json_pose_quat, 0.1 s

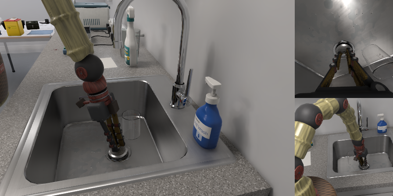R 616 -353 40, 22 -13 -97, 51 86 0, 19. Camera 576 -904 524, 23 85 -48, 97 -25 2
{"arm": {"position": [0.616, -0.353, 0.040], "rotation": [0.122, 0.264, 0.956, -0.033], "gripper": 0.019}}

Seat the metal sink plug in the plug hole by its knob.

{"arm": {"position": [0.616, -0.353, 0.035], "gripper": 0.007}}
